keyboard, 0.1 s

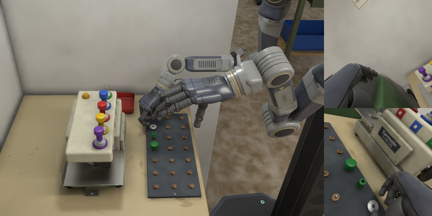R -1 868 1013, 5 99 -9, -84 0 -55, 18, tips 17 24 106, 17 70 108, 6 44 75, -10 40 66, -22 40 59. L 54 523 641, -47 88 -7, 87 47 13, 96, tips 15 12 123, 21 -106 124, 4 -106 125, -13 -107 122, -28 -104 102. Base. Camera 1661, 2 62 79, 100 -4 0

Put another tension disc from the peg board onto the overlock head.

R> f3
